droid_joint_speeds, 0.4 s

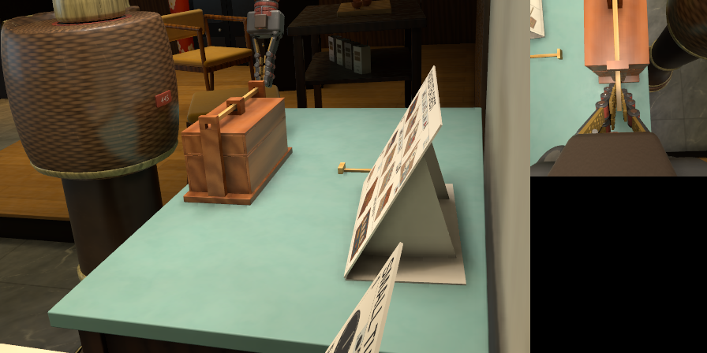R joints -57 37 23 106 153 -34 -16, 314 310 969, 5 -38 -92, -99 -13 0, 9. Torso joints 437. Base. Camera 1029 -1159 1313, -42 84 -35, 90 42 -9

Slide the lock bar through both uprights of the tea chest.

[0.02, -0.02, 0.02, 0.03, -0.04, 0.03, 0.02, 1.00, 0.000, 0.000, 0.000, 0.000]
